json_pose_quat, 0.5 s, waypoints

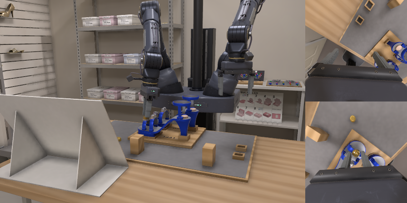R 497 -81 897, 9 -11 -99, -76 -64 0, 31. L 401 270 994, 0 0 -100, 50 -87 0, 110. Base. Camera 1524 409 1199, -89 -40 -22, -40 91 -2
{"right": {"position": [0.497, -0.081, 0.897], "rotation": [0.030, 0.905, -0.420, 0.065], "gripper": 0.031}, "left": {"position": [0.401, 0.270, 0.994], "rotation": [0.002, 0.966, 0.258, 0.001], "gripper": 0.110}, "base": [0.000, 0.000, 0.000]}

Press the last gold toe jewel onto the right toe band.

{"right": {"position": [0.541, -0.129, 0.887], "rotation": [0.015, 0.901, -0.433, 0.028], "gripper": 0.034}}
